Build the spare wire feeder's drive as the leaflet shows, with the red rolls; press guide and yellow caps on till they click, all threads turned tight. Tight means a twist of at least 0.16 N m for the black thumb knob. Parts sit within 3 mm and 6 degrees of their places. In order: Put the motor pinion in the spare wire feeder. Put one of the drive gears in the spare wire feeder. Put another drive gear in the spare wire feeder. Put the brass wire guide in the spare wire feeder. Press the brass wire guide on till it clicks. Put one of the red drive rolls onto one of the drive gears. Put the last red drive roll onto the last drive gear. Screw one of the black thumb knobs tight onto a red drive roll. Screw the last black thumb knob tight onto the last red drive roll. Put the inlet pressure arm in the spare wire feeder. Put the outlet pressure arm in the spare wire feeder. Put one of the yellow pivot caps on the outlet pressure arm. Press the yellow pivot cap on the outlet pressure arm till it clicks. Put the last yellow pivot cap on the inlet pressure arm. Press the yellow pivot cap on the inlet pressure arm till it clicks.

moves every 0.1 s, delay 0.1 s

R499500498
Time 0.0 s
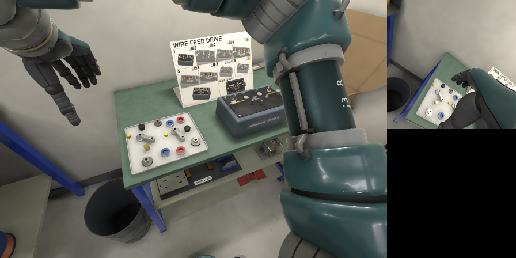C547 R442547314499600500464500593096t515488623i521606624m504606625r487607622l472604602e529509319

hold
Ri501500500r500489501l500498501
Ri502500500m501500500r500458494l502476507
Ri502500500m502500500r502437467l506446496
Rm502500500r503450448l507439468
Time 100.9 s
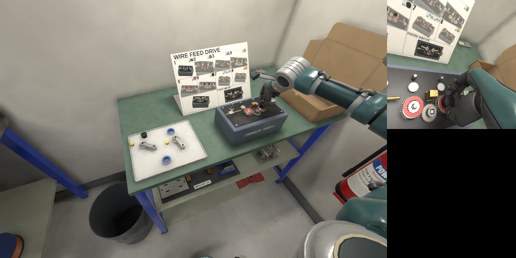C547 R573609389500600501521499598016t509530623i525560625m505561625r490542556l478542551e608557291

hold
Rt517532486i495482492
hold
Rt514528489i496484494m500487494
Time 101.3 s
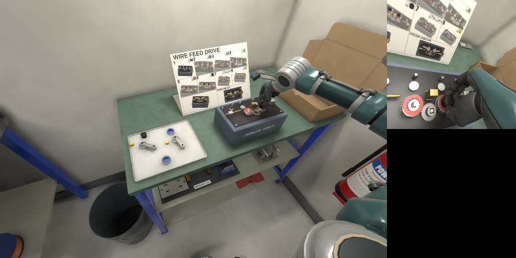C547 R572609390500600501517499598016t510530623i524560625m505561625r490543556l478542551e608557291

Rt507512497i500493498m500494498
R500499498500500500500t501500500i501500500m501500500
Rt500499500i501501500m500501500
R499498498500501500500t500499500i500502500m500502500
R497491498t501499500i500502500m500502500
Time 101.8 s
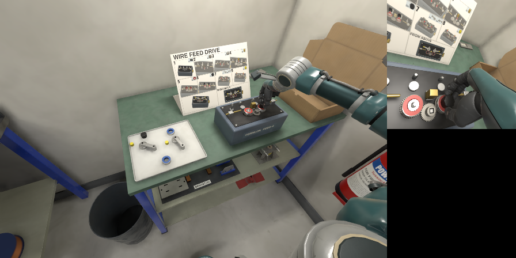C547 R573609390499600501517499599020t509527624i525562626m505563625r490543556l478542551e608557290

R493482498500500500500t501496500i500505500m500504500r500500501
R479479496500493500500t503492500i499511499m500510499r500498503l500500503
R463482494500485500500t504489501i499513500m501513500r500498506l501498505
R450488493500479500500t504492501i499510500r500499504l500499503
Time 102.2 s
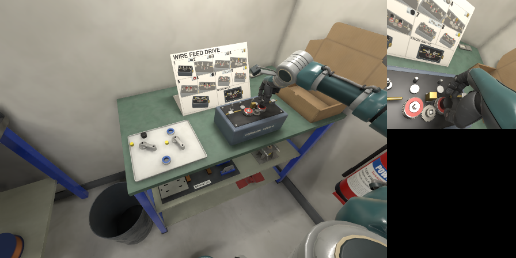C547 R569604389499600501515500599030t510523624i525568625m505568625r490542557l478542552e607557291

R445493493500477500500l501498505
R443497492500476500500r500500502
R443499491500476500500t501500500
R443499491500476500500r500500502l500500502
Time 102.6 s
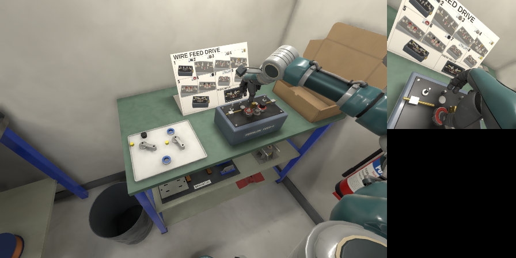C547 R549601387500600500484500599047t514516625i524578625m506578625r490541562l479539558e604558296

R443499492500477501500r500500502e483501521
R442500492500477501500r500500502
R443500492500476500500r500500502
R443503491500476500500
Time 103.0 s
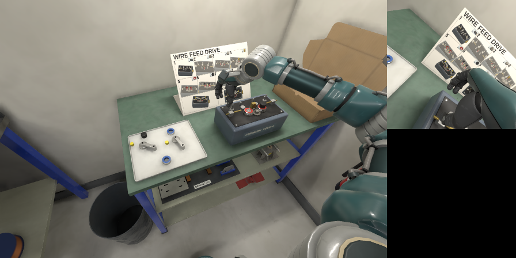C547 R526601384500600500453500588047t515516625i524578625m506578625r490541565l479539560e597558305

R444506492500476501500
R445510491500476501500
R445513492500476500500e469508522
R446516492500477500500e466507522
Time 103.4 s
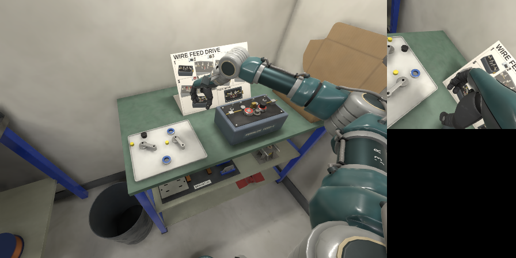C547 R503603381500600500426500568047t515516625i524578625m506578625r490541566l479539560e586562314

R446518492500477500500
R447520491500477501500
R448521492500476501500
R448521492500476500500
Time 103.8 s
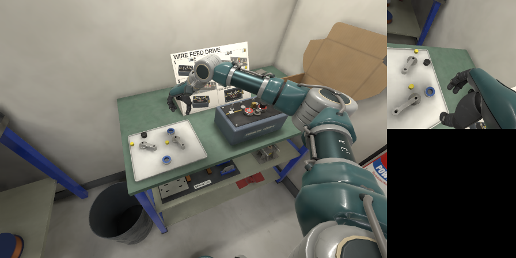C547 R482610378500600499408500540047t515516625i524578625m506578625r490541566l479539560e571565323

R448521492501476500500
R447520492501476500500
R448521492501477501500
R449523492500477500500e437510503
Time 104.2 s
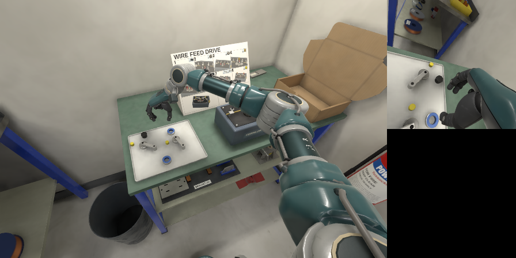C547 R461619376500600500400500507047t515516625i524578625m506578625r490541566l479539560e551572329

R453525493501477500500
R465525495501482500500
R479525495501488500500
R492517497500494500500
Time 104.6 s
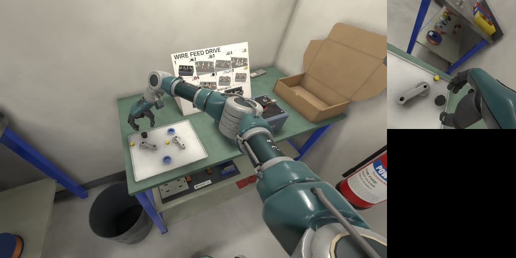C547 R443629374500600500403500477047t515516625i524578625m506578625r490541566l479539560e527576329

hold
hold
R499499498501500500500
hold
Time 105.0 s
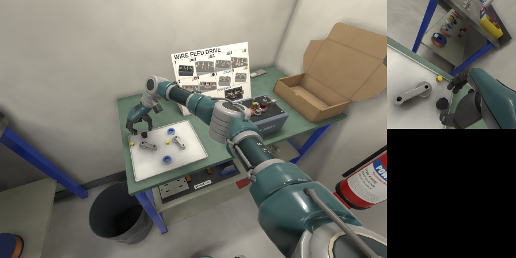C547 R441634373500600499404500472047t515516625i524578625m506578625r490541566l479539560e522578328

R499503499t500505500i500495500m500495500
R500511499
R500517499t500505500i500495500m500495500
R500515498t500505500i500495500m500495500
